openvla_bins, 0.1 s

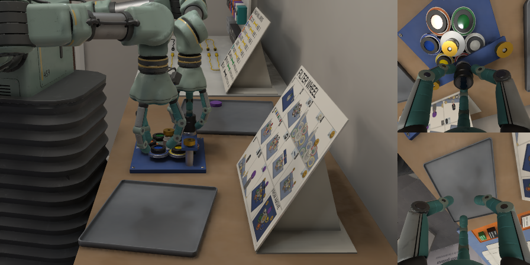R -91 19 1190, -1 94 34, 54 29 -79, 46, tips 0 -31 146, 27 16 147, -27 15 146. L -24 -28 1506, -1 94 33, -2 -33 94, 34, tips 0 25 147, 22 -13 147, -22 -12 148. Base. Camera 573, 1 -94 -33

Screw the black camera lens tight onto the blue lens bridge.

128 128 128 128 128 128 82 128 128 128 128 128 128 128 128 128 128 128 127 128 169 143 32 128 123 126 122 131 125 134 131 125 128 128 128
